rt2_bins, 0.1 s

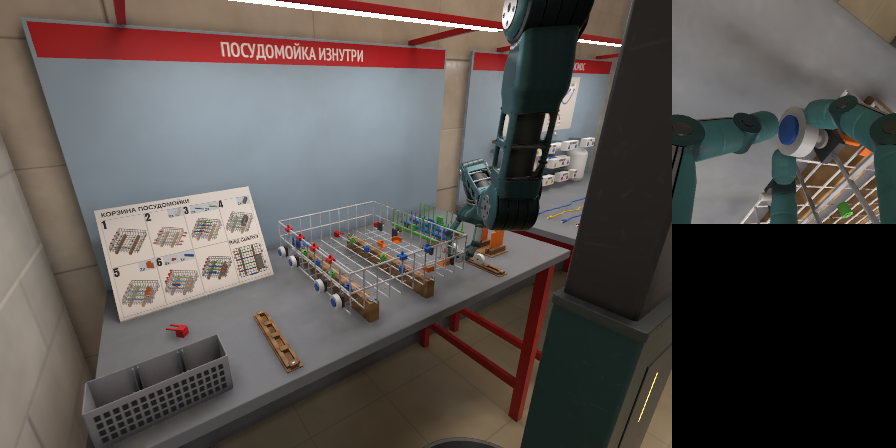R 307 -164 79, 0 34 -94, 0 94 34, 26, tips 0 -13 147, 22 13 152, -23 13 152. Base. Camera -265 596 505, 81 -47 -34, -51 -86 -4

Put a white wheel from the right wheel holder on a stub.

0 129 130 128 128 128 128 235 128 128 128 128 128 128 128 128 128 128 128 128
